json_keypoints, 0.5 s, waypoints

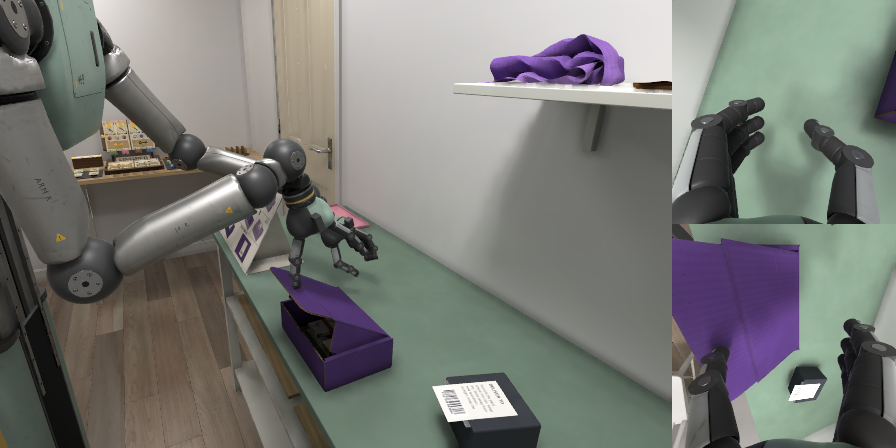R 530 -117 216, 33 4 -94, 92 19 33, 126, tips 0 -75 145, 23 74 146, 0 74 147, -23 74 147. L 683 93 94, 56 -34 -75, -81 -41 -42, 46, tips 0 33 145, 23 -31 147, 0 -31 147, -23 -31 147. Base. Camera 338 -844 591, 26 90 -36, 96 -28 -1
{"right": {"points": [490.5, -121.6, 328.8, 463.1, -130.7, 191.3, 597.9, -102.8, 240.2], "thumb": [0.0, -75.2, 144.7], "index": [23.0, 74.0, 146.0], "middle": [0.0, 74.4, 146.8], "ring": [-23.0, 74.2, 146.7]}, "left": {"points": [615.4, 133.2, 184.6, 656.1, 79.2, 80.1, 709.7, 106.1, 108.0], "thumb": [0.0, 32.9, 145.3], "index": [23.0, -30.5, 147.2], "middle": [0.0, -30.9, 146.7], "ring": [-23.0, -30.7, 146.5]}, "base": [0.0, 0.0, 0.000]}

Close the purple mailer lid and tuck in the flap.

{"right": {"points": [459.4, -131.8, 255.9, 430.1, -140.1, 118.8, 565.6, -112.7, 166.0], "thumb": [0.0, -76.3, 144.3], "index": [23.0, 73.9, 146.1], "middle": [0.0, 74.3, 146.8], "ring": [-23.0, 74.1, 146.8]}, "left": {"points": [638.4, 22.0, 145.4, 678.4, -34.9, 42.1, 732.3, -7.8, 69.3], "thumb": [0.0, 32.8, 145.2], "index": [23.0, -30.6, 147.1], "middle": [0.0, -30.3, 146.6], "ring": [-23.0, -30.9, 146.5]}}
